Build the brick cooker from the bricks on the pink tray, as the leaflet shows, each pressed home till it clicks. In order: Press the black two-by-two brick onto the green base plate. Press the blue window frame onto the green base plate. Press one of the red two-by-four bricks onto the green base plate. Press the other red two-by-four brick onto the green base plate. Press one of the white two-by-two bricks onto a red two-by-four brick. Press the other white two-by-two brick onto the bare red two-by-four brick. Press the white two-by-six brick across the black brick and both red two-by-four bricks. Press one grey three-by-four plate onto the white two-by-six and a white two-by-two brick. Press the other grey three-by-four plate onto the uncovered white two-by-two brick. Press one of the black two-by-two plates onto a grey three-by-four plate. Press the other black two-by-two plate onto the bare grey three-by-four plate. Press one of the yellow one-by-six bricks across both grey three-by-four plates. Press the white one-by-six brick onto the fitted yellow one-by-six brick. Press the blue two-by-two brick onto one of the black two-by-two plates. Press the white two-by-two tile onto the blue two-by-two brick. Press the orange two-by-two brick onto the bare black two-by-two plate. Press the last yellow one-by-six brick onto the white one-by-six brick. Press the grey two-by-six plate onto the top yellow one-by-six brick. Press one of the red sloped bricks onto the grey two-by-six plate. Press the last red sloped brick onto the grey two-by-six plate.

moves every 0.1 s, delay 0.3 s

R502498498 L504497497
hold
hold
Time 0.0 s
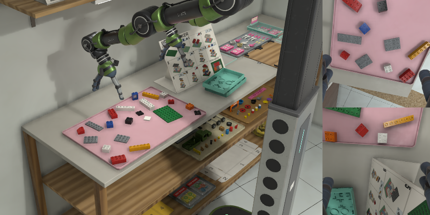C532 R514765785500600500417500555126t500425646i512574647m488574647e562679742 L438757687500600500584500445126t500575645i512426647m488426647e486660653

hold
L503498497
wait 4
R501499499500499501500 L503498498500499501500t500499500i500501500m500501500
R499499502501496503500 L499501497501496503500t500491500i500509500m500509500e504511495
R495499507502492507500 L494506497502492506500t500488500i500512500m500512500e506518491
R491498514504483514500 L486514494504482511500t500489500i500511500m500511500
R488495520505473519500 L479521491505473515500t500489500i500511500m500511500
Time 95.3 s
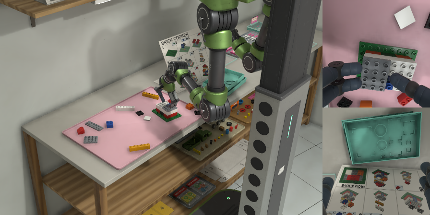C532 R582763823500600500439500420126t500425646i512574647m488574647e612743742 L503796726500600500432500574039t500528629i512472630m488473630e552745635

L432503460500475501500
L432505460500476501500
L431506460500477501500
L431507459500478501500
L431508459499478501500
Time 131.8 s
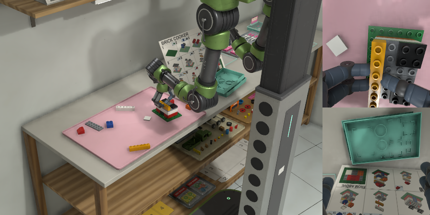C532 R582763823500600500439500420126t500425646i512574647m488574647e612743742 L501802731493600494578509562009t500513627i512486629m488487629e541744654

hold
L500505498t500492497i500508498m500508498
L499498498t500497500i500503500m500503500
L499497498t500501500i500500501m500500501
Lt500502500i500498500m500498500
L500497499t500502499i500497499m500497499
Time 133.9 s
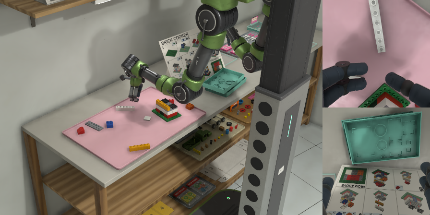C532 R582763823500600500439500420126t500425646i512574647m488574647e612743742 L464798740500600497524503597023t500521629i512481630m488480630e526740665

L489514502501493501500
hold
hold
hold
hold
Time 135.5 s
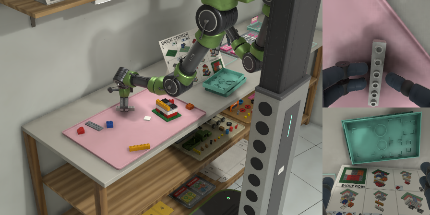C532 R582763823500600500439500420126t500425646i512574647m488574647e612743742 L452814742500600500501500600024t500521629i512481630m488480630e516735671

hold
Li500504500m500505500
Lt500495500i500504500m500505500
Lt500495500i500504500m500504500
Lt500501500i500502500m500502500
Lt500496497i500503498m500503498
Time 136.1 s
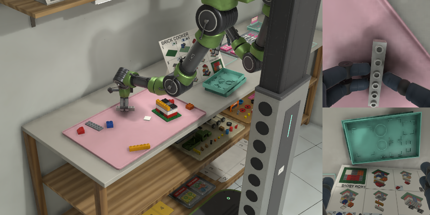C532 R582763823500600500439500420126t500425646i512574647m488574647e612743742 L452814742500600500501500600015t500516629i512484630m488484630e516735671

Lt500490493i500507496m500507496
Lt500486490i500510494m500510494
Lt500487492i500509495
Li500510495m500510495
Lt500489494
hold
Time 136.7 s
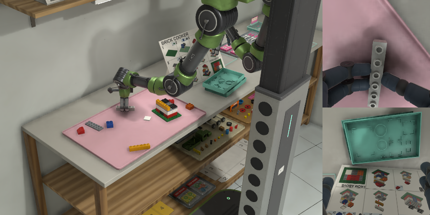C532 R582763823500600500439500420126t500425646i512574647m488574647e612743742 L452814742500600500502500600010t500513628i512486630m488486630e516735671

hold
L500491499
L503482499500502500500
L516471496499508501500
L532464492498516501500
L549463488497523501500
L559465486497529502500
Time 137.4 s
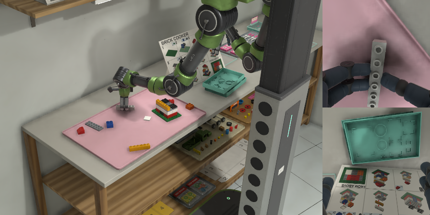C532 R582763823500600500439500420126t500425646i512574647m488574647e612743742 L452812742500600500502500600010t500513627i512486630m488486630e516735670

L564469485497532502500
L567473484496535501500
L567477484496535501500
L567481484496535501500
L562487485496532501500
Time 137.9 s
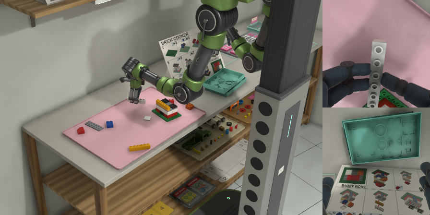C532 R582763823500600500439500420126t500425646i512574647m488574647e612743742 L469799739497600498530503595010t500513627i512486630m488486630e528741663

L555493487497528500500
L541500490497521500500
L527505493498514499500t500490495i500511495m500511495
L514505496
hold
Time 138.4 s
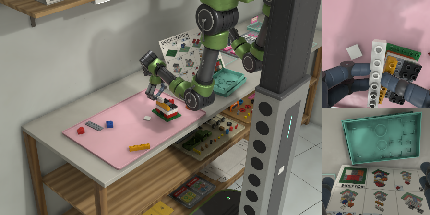C532 R582763823500600500439500420126t500425646i512574647m488574647e612743742 L493792733493600495568509573010t500513627i512486630m488486630e539744656

hold
hold
hold
L501503498501501499500
L501506498502502499500
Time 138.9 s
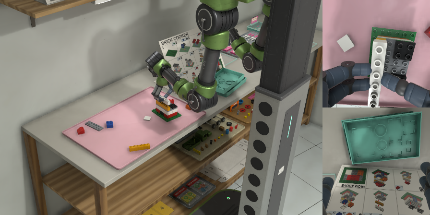C532 R582763823500600500439500420126t500425646i512574647m488574647e612743742 L500793732493600494577509564010t500514628i512487630m488487630e541744654

L500507498
L500506499502501499500
L500504500
L499502500501500500500
L499501499
L499501498
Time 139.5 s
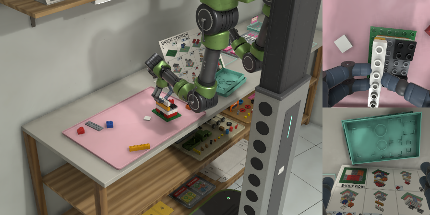C532 R582763823500600500439500420126t500425646i512574647m488574647e612743742 L500795732494600496578507562010t500514628i512487630m488487630e541744654

L501501497
L502501497
L503500499
L503500500
L502501500
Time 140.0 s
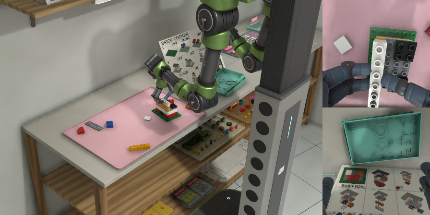C532 R582763823500600500439500420126t500425646i512574647m488574647e612743742 L500796732494600497578507562010t500514628i512487630m488487630e541744653

L500502499
L499505499
L500508498
L500512498
L500515498
